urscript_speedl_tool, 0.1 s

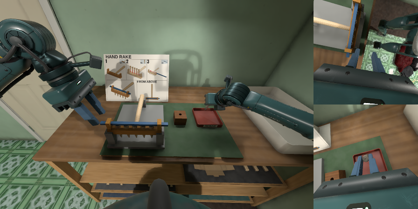R 273 366 466, 6 72 69, 100 0 -8, 18. L -175 242 247, 31 95 -1, -2 0 -100, 36. Base. Head 1 39. Camera 1303, 0 63 78, 100 0 0

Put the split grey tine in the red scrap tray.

speedl(in_tool([-0.102, 0.000, 0.010, 0.05, -0.36, 0.04]), a=5) # right
rq_move(216) # right
speedl(in_tool([0.000, 0.000, 0.000, 0.00, 0.00, 0.00]), a=5) # left
rq_move(172) # left
set_base([0.000, 0.000, 0.00])
set_head([0.00, 0.00])
